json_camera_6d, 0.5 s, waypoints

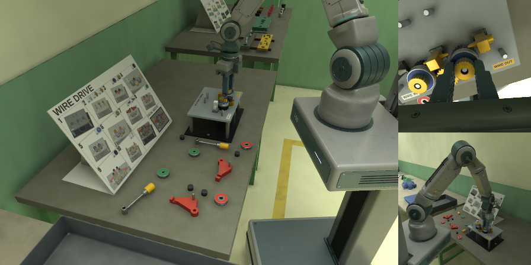R 110 -168 1159, 0 81 58, 56 -48 67, 24. Base. Camera 677, -1 -81 -58
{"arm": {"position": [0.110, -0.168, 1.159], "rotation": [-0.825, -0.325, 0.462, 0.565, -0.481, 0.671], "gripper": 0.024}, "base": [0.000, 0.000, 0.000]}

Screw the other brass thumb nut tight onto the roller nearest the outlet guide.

{"arm": {"position": [0.110, -0.167, 1.159], "rotation": [0.139, -0.576, 0.806, 0.990, 0.079, -0.115], "gripper": 0.000}, "base": [0.000, 0.000, 0.000]}
